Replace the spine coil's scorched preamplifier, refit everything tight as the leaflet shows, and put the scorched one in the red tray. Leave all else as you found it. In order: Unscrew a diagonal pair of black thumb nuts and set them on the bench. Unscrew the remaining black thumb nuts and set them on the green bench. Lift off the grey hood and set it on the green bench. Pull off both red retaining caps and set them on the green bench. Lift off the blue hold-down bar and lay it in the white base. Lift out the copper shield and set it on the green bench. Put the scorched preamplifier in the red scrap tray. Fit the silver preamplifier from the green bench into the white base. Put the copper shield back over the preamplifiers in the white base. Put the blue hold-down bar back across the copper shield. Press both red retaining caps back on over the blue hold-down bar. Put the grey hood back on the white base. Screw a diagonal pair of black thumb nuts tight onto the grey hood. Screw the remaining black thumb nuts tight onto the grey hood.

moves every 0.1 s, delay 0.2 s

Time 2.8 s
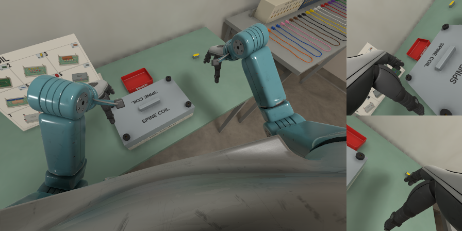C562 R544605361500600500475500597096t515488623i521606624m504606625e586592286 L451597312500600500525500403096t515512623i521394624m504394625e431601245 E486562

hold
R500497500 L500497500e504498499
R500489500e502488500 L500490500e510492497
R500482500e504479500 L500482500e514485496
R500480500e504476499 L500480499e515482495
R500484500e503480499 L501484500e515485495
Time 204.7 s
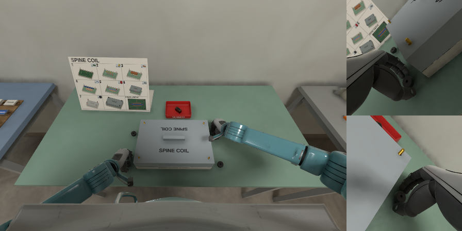C553 R559659340500600500500500600036t515521624i524572625m506572626e608583269 L450659300500600500499500400035t515479625i524428625m506428625e398594226 E500553

Rt500505500i500495500m500494500 Lt500494500i500504500m500505500
hold
Rt500505500i500495500m500494500 Lt500494500i500504500m500505500
Rt500504500i500495500m500494500 Lt500495500i500504500m500505500
Rt500504500i500495500m500494500 Lt500495500i500504500m500505500
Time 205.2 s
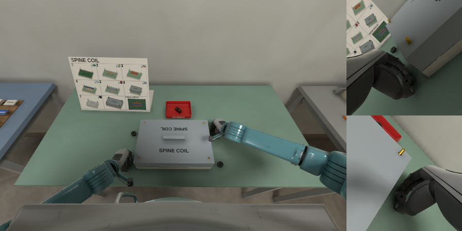C553 R558659340500600500500500600028t515525624i524568625m506567626e608583269 L450659300500600500500500400027t515474625i524431625m506433625e398594226 E500553

Rt500504500i500495500m500494499 Lt500500499i500504500m500501500
Rt500501500i500499500m500498499 Lt500501499i500504500m500499499
Rt500506498i499498499m500497498 Lt500493499i500501500m500503499
Rt501512497i499496499m500495498 Lt501487497i500503499m500506498
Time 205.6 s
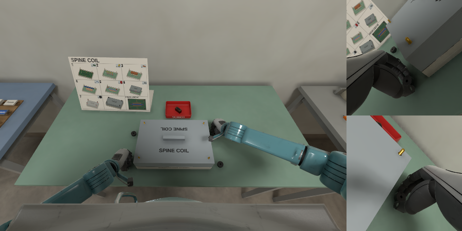C553 R558659340500600500500500600022t515527625i524564626m506563626e608583269 L450659300500600500500500400023t515473625i524435625m506435626e398594226 E500553

Rt501516496i499493498m500493497 Lt501489498i500502499m500505499
R500499500 L500499500t501490497i499504498m500505498
R500497500i499492498m499492497 L500497500m499506498
R500489500 L500489500
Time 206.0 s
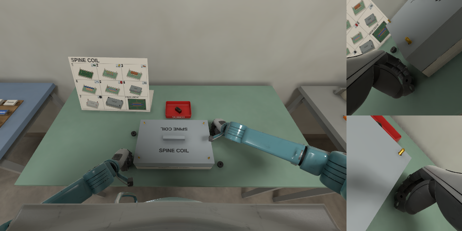C553 R558659340500600500500500600020t515529624i524564626m507563625e608583269 L450659300500600500500500400020t515470624i524435625m507435625e398594226 E500553

R500478500 L500478500
R500464500 L500464500
R500451500 L500451500e486489509
R499449501499495500500 L503450500500499500500t500489497i500505499
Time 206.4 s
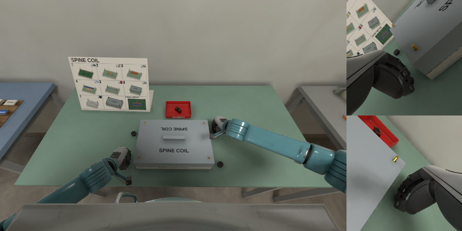C553 R558653340500600501500499600019t515528624i524563626m506562625e610581269 L450652300500600500500500400020t516470624i524435625m506436625e396593226 E500553

R496458501499485499500 L510459501500497500500t500488497m500506498
R492472502499471499500e514473507 L521474501499493500500t500486497i499506499m500507498
R488485502499458500500 L533487502500488500500t501486496m500507497
R488493504499454501500e506473514 L535495502500487500500i499507498m500508497
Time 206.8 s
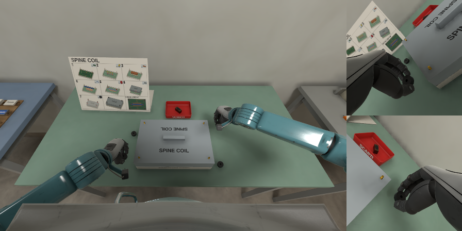C553 R557634340501600500485500599019t515528624i524563626m506562625e616573270 L453634300500600500503500400020t515470624i524435625m506436625e394591230 E500553

R489497504500458501500e500477517 L526498501500491500500
R490497504500462501500 L517500500500494500500
R489498504500462500500 L509501500
R490499504500461500500 L504501500
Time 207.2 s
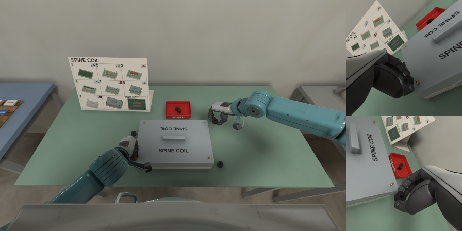C553 R552631341501600500431501572019t515528624i524563626m506562625e618562275 L465632300500600500518500402019t516470624i524435625m506436625e411602234 E500553

R489501503500460500500
R487502503500455501500
R485502504499451501500
R485503504500451501500
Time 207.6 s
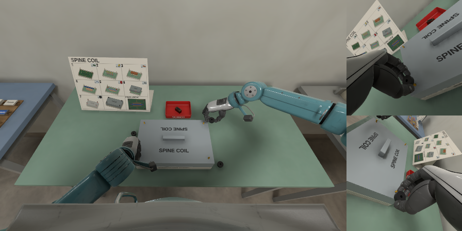C553 R548631343501600500403501523019t515528624i524563626m506562625e612561283 L467632301500600500520500402019t516470624i524435625m506436625e414604235 E500553

R486502503500455500500
R490502502500466499500
R494501501500477499500
R498501501500488499500
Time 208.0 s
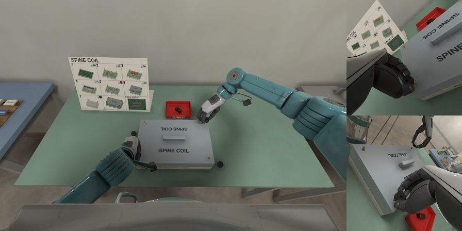C553 R543632344499600500407499464019t515528624i524563626m506562625e592564295 L467632301500600500519500402019t516470624i524435625m506436625e414604235 E500553

hold
hold
hold
hold
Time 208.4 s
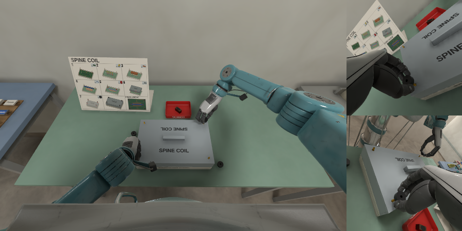C553 R541632344500600499417500445019t515528624i524563626m506562625e582563299 L467632301500600500519500402019t516470624i524435625m506436625e414604235 E500553

hold
R500503500 L499503500
R500505500 L499505500
R500506500 L499506500
R500505500 L500505500
R500505500i499492497m500494498 L500504500
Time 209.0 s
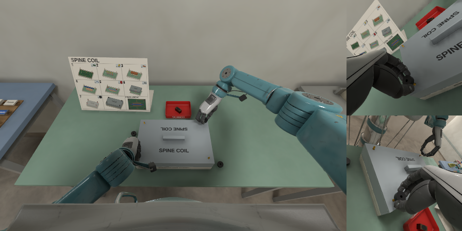C553 R541633344500600499417500445019t515528624i524563626m506562625e582563299 L467633301500600500519500402019t516470624i524435625m506436625e414604234 E500553

R500504500 L500504500
R500503500 L500504500
R500503500 L500503500
L500502500
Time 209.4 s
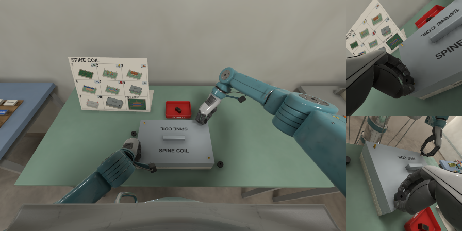C553 R541635344500600499416500445019t515528624i524563625m506562626e581564299 L467635301500600500520500402019t516470624i524435625m506436625e414603233 E500553

R500501500
hold
hold
R500502500t501516496i498492498m500493498 L500501500t500485496
R500503500 L500503500m500508496
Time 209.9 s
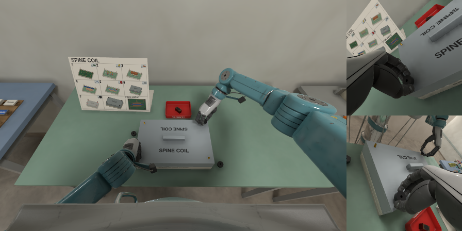C553 R541636344500600499416500445019t515528624i524563625m506562626e580565299 L467636301500600500519500402019t516470624i524435625m506436625e413603233 E500553

R500503500 L500503500
R500503500501501500500 L500503500500501500500
R500502500501508500500 L500502500500507500500
R500501500500518500500e526501492 L500501500500517500500
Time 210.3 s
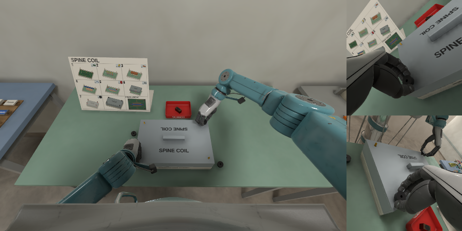C553 R541637344500600499416500445019t515529624i524564626m506563626e579565299 L467637301500600500519500402019t515470624i524435625m506437625e413603233 E500553

R500501501500534500500 L499500501500534500500e458476514
R501501501500547500500 L499500501500548500500
R501501501501550500500 L499500500500550500500
R501501501501547501500 L500500500499546500500
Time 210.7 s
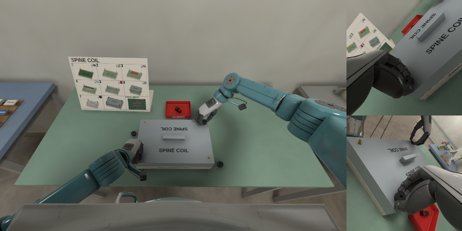C553 R541637344501600500403501477019t514529624i524563625m507563626e590566295 L467637301500600500484500401019t515470624i524435625m506437624e404599236 E500553

R501501501501543501500t503516495m499492497 L500501500499542499500
R501501500500539501500 L499501500499539499500
R500501500500537501500e513503488 L499501500500537499500
R500501500500537501500e506520482 L499501500500537500500
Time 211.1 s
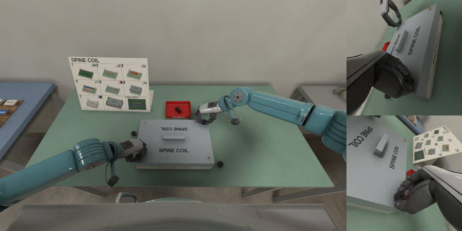C553 R541637344501600500409501542019t515529624i524563626m506562626e606565286 L467637301500600500427500431019t515470624i524435625m506436624e388584246 E500553

R499501499500541500500e497538475 L500501500499541500500
R500501500500546500500e487544476 L500501500499546500500
R501501500501552500500 L499501500499551500500
R501501500501556500500 L500501500499555500500
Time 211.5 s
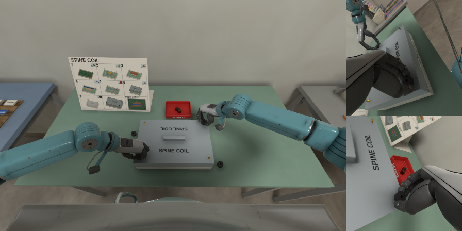C553 R541637344500600499446501584019t515529624i524563625m506562626e609572279 L466637301499600500402500482019t515470624i524435625m506436624e385575257 E500553

R500501501500558500500 L500501500499557500500
R500501501500558499500 L500500500500558500500
R500501500500558499500e446518510 L500501500500558500500e537499538
R500501500500558499500 L500501500500557500500
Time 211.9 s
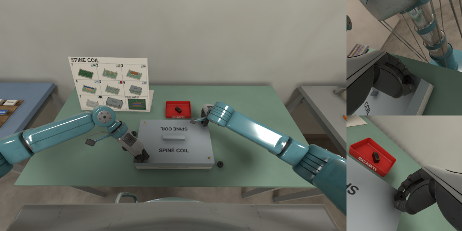C553 R541637344499600500522500598019t515528624i524563625m506561626e597586274 L467637301500600500418500557019t515470624i524435625m506436624e394574272 E500553

R500500499500542499500 L500500500499541500500e528493526
R500500499499520499500 L500500500499519500500
L499500500500504501500
hold
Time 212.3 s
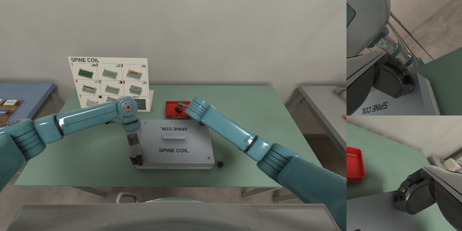C553 R541637344500600501578500563019t514528624i523562625m506561626e577592278 L467637301501600500472501596019t515470624i524435625m506436624e408573286 E500553

Lt502485495i498507498m500508497
R500500500500499500500t501511497i499495498m500496498 L499500499500499500500t501490497i499505499m500505498
R499500500500497500500t500503500i500499500m500499500 L499500499500497500500t500498500i500501500m500501500
R499500499500495500500t500499500i500501500m500501500 L499500499500494500500t500501500i501499500m500499500
R499500499500491500500t500499500i500501500m500501500 L499500499500490500500t500501500i500498500m500498500
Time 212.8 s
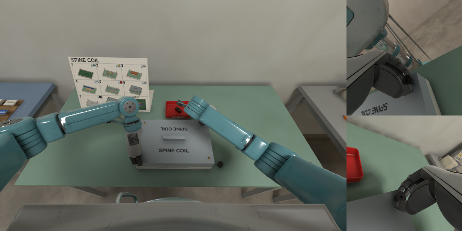C553 R541637344500600500579500562019t515528624i523563625m506561626e575592278 L467637301500600500473500596019t515470624i523435625m506436624e409573287 E500553

R499500500500482500500t500498500i500502500m500502500 L500500500500482500500t501501500i500497500m500498500
R499500500500465500500t500497500i500502500m500503500e535493494 L500500500501465500500t501501500i500497500m500497500
R499500500499450500500t500494500i500506500m500509500 L500500499501450500500t501506500i500495500m500495500
R500500500499444500500t500496500m500509499 L500500500500443500500i500497500m500496500
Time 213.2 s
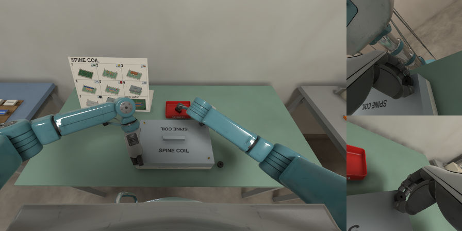C553 R541637344500600500569500573024t515526625i524565626m506563626e579592277 L467637301500600500459500591024t514473625i524433625m506434625e406573284 E500553

R500500500500443500500t500499500m501506499e548476495 L500500500500442499500t500504499
R500500499500444501500m501501500 L500499501501443499500t500501500
R501500499499446501500m501499500 L501499500501445499500
R501499500499451501500m500499500e522467512 L502499500501451499500e486509463
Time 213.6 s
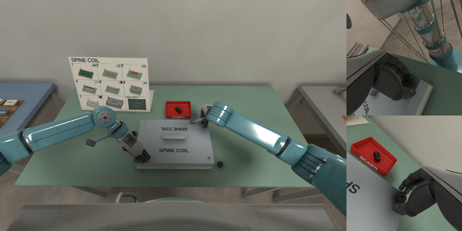C553 R541638344501600500499500600035t515521625i524571626m506572625e599585275 L467638301499600500407499538034t515478625i524429625m506429625e392573271 E500553

R501499501500457501500 L502498500501457499500e496522459
R501499502500461501500 L500499501501459499500m500499501e503525461
R501500502499461501500 L500499501501459500500
R501499502499461501500 L500499501501460500500
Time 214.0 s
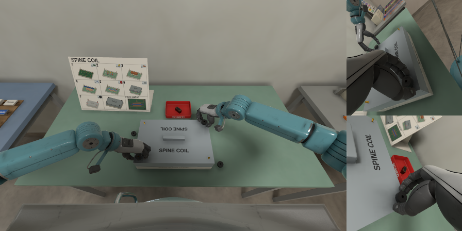C553 R541637343501600500434501575034t515522625i524571626m506572625e609572278 L467637301499600499405499468034t515478625i524429625m506429625e385576256 E500553

R500499502500459500500 L500499501501458500500
R500500501500453500500 L500499501501453500500
R499499500500449501500 L500499501501448500500
R499500500499446501500 L500499502501446500500
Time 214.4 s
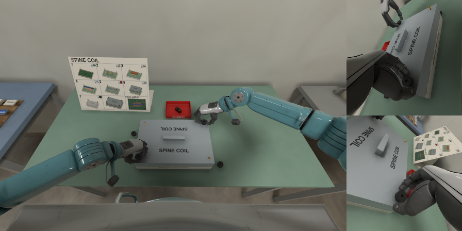C553 R542638344501600500404501527034t515522625i524571626m506572625e604569285 L467637301500600499438499421034t515478625i524429625m506428626e390587243 E500553

R499500500500449500500 L500499501501448501500
R499499499500467499500 L500499500501466501500
R500499499500487498500 L500499500501486501500
hold
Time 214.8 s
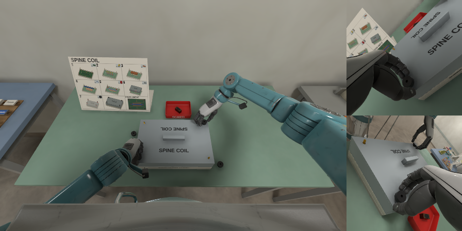C553 R541637344499600500411499455034t515522625i524571626m506572625e584568296 L467637301501600499508499400034t515478625i524429625m506428626e411603232 E500553

hold
R500500501500500500500
hold
R500500500
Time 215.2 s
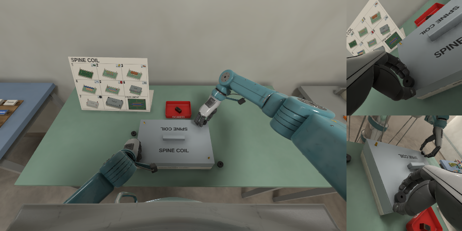C553 R541637344500600500416500445034t515522625i524571626m506572625e580567298 L467637301500600500520500402034t515478625i524429625m506428626e416605231 E500553

Rt500506500i500494500m500495500 Lt500494500i500504501m500506500
L501500500500501500500
R499500500500501500500t500506500i500494500m500495500 L501500499500502500500t500494499i500505500m500506499
R499500500500502500500t500502500i500494500m500494500 L500500499500502500500t500494500i500507500m500506500
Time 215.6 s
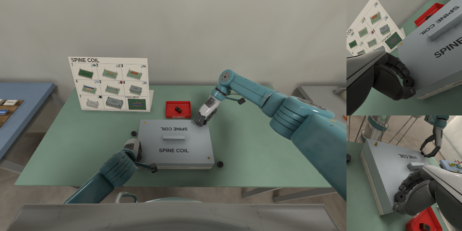C553 R541637344500600500416500445029t515525625i524568626m506569626e580567298 L467637301500600500520500402029t515476625i524431626m506431626e416605231 E500553

R499500499500503500500t500500499i500494500m500495500 L500500500500503500500t500499500i500506500m500505500
R500500499500503500500i500499500m500494500 L500500500500503500500i500501500m500501500
R501500500500506500500i500500499m500494499 L500500500500505500500t501493498i499503498m500502498
R501500500500509500500t501505499i500496499m500498499 L500500499500509500500t501486496i499505498m500504497
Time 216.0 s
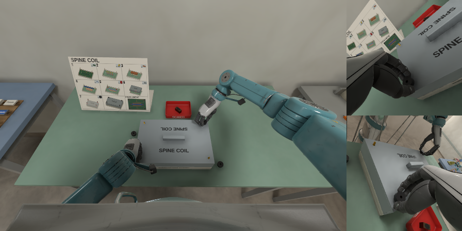C553 R541637344500600500415500447023t515526625i524563626m506564626e581567297 L467637301500600500517500401022t515473625i524436626m506436626e415604231 E500553

R501501500500521500500t501511498i499492498m500496498e526502490 L500500500500521500500t501483495i499508498m500507497
R501501500500539500500t502516496i499490497m499494496 L501500500500539500500i499508498
R501501500500550500500t502517496i498490497m499492496 L501500500500550500500i499509498m500508498
R501501500500550500500t503517496 L500500500499549499500
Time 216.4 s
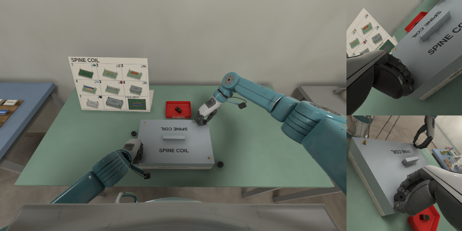C553 R541637344501600500405501469021t514526624i524562626m507562626e587568295 L467637301499600500493500400019t515471624i524436626m506436625e410602232 E500553

R501500500500546501500 L500500500499546499500
R501501499501543501500t504516496 L500500499499543499500
R500501499501542501500e516510480 L500500499499542499500
R500501498500542501500e506524476 L500500500499541499500
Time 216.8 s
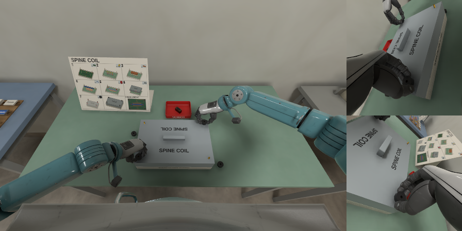C553 R541637344501600500407501537020t514527624i524562626m506562625e604569285 L467637301499600500430500428019t515471624i525437626m507437625e391587243 E500553

R500501499500544501500 L500500500500543500500
R500501499500546500500 L500500500500545500500
R500500499501549500500 L500500500499549500500
R500500499501554500500 L500500499499554500500
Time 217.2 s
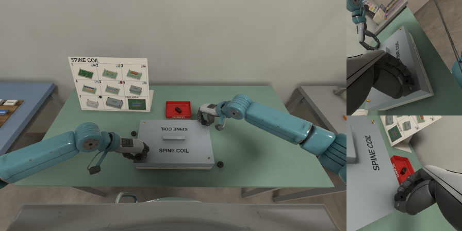C553 R541637344500600499445501584020t514528624i524562626m506562625e608576277 L467637301499600501402500481019t515471624i525437626m507437625e386577256 E500553

R500501499501558500500 L500500499500557500500
R499500499500559499500 L500500500500558500500
R499500499500558499500 L500500500499558500500
R499500499500558499500e442511512 L500500500499558501500
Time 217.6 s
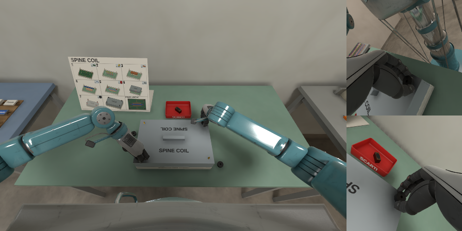C553 R541637344499600500520500598020t514528624i524562626m506562625e596588273 L467637301500600501416500555019t515471624i525437626m507437625e394576270 E500553

R499500499500544499500 L500500500500544501500
R499500499500521499500 L500500500500522501500
R499500499500506499500
hold
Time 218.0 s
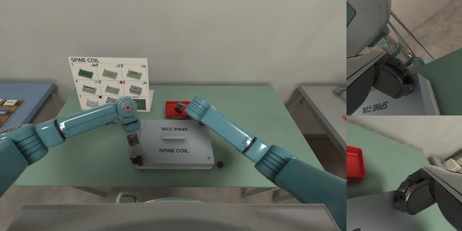C553 R541637344500600500578500563020t514528624i524562626m506562625e575593277 L467637301501600500471500596019t515471624i525437626m507437626e408576283 E500553

hold
R499500499500498500500t502511497i499492498m500494498 L500500499500498500500t500489497i498506498m500505498
R499500499500495500500t501503499i500498499m500498499 L500500499500495500500t500497499i499502499m500501499
R499500499500491500500t500499500i500501500m500501500 L500500500500491500500t500501500i500499500m500499500
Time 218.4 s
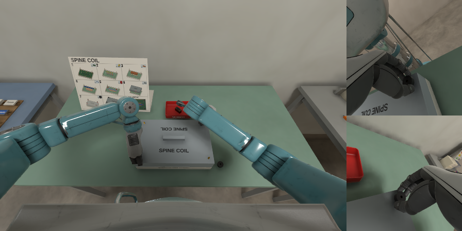C553 R541637344500600500579500561020t514528624i524562626m506562625e574593277 L467637301500600500473500596019t515471624i525437626m507437625e409576284 E500553

R499500499500485500500t500499500i500501500m500501500 L500500500500485500500t500501500i501498500m500499500
R499500500500469500500t500498500i499501500m500502500 L500500499500469500500t501501500i500498500m500498500
R499500501500452500500t500497500i499501500m500502500e548490492 L500500499501453500500t501502500i500498500m500497500
R500500500499444500500t500494500i499507499m500507499 L499501499500444500500t501506500i500493500m500493500
